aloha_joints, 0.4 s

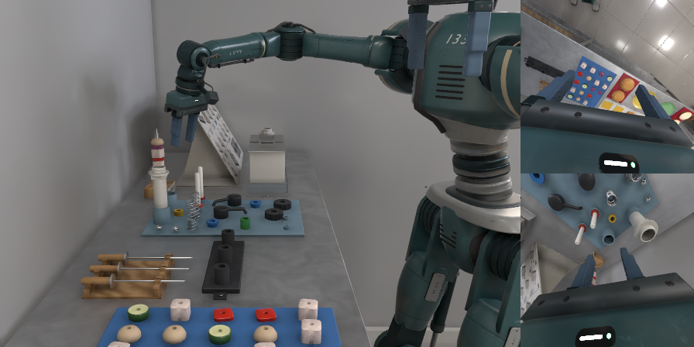R joints 98 40 -104 68 -94 82 -105, 602 -332 1073, 14 -17 -98, 73 68 -1, 46. L joints 149 67 -116 106 119 -112 39, 351 348 1294, 0 0 -100, 0 100 0, 110. Torso joints 492. Base. Camera 763 942 1341, -26 -93 -27, -96 27 0
[2.604, 1.173, -2.027, 1.847, 2.081, -1.955, 0.688, 1.00, 1.717, 0.704, -1.807, 1.194, -1.633, 1.433, -1.830, 0.42, 0.492, 0.000, 0.000, 0.000]

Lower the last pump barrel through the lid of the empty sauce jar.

[2.604, 1.173, -2.026, 1.847, 2.083, -1.955, 0.688, 1.00, 1.648, 0.400, -1.788, 0.790, -1.626, 1.413, -1.921, 0.42, 0.492, 0.000, 0.000, 0.000]
